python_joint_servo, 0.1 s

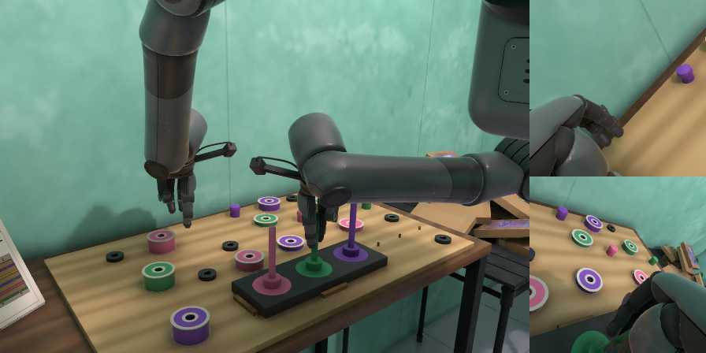R joints 17 2 -61 91 -18 -115 114, 428 6 97, 0 0 -100, 55 -83 0, 7, tips 16 33 123, 24 55 123, 6 58 123, -14 42 56. L joints 87 28 -142 62 17 -4 129, 704 105 83, 1 0 -100, -96 29 -1, 67, tips 17 -5 124, 27 -88 125, 6 -88 125, -13 -40 66. Torso joints 756. Camera -79 562 447, 72 -63 -31, -66 -75 0
right.servo_j([0.296, 0.037, -1.066, 1.596, -0.320, -2.008, 1.988])
right.gripper.move(0.007)
right.move_thumb(0.016, 0.033, 0.123)
right.move_index(0.024, 0.055, 0.123)
right.move_middle(0.006, 0.058, 0.123)
right.move_ring(-0.014, 0.042, 0.056)
left.servo_j([1.522, 0.491, -2.472, 1.082, 0.291, -0.071, 2.245])
left.gripper.move(0.067)
left.move_thumb(0.017, -0.005, 0.124)
left.move_index(0.027, -0.088, 0.125)
left.move_middle(0.006, -0.088, 0.125)
left.move_ring(-0.013, -0.040, 0.066)
torso.move(0.756)

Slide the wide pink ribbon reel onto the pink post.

right.servo_j([0.296, 0.035, -1.066, 1.592, -0.316, -2.014, 1.984])
right.gripper.move(0.015)
right.move_thumb(0.017, 0.030, 0.123)
right.move_index(0.025, 0.061, 0.124)
right.move_middle(0.006, 0.063, 0.124)
right.move_ring(-0.014, 0.041, 0.060)
left.servo_j([1.523, 0.491, -2.473, 1.083, 0.291, -0.072, 2.246])
left.move_index(0.028, -0.089, 0.125)
left.move_middle(0.006, -0.089, 0.125)
left.move_ring(-0.013, -0.041, 0.066)
